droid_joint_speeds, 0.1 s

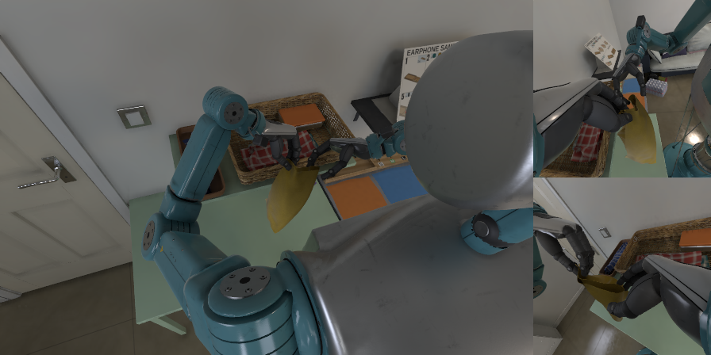R joints 15 35 -26 131 65 -65 66, 326 -37 550, -33 83 -45, 94 23 -26, 37, tips 15 21 124, 21 73 126, 4 73 125. L joints 44 23 -30 115 81 -97 11, 336 49 593, -38 -18 -91, -43 90 0, 0, tips 19 -42 122, 21 -56 124, 5 -48 124. Torso joints 607. Base. Camera -12 260 1095, 53 -24 -81, -33 -94 6

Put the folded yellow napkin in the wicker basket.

[-0.01, -0.01, -0.01, 0.00, -0.02, 0.00, 0.01, 0.61, 0.000, 0.000, 0.000, 0.000, 0.000, 0.000, 0.000, 0.000, 0.000, 0.00, 0.00, 0.00, 0.00, 0.00, 0.00, 0.00, 1.00, 0.000, 0.000, 0.000, 0.000, 0.000, 0.000, 0.000, 0.000, 0.000, 0.000, 0.000, 0.000, 0.00]
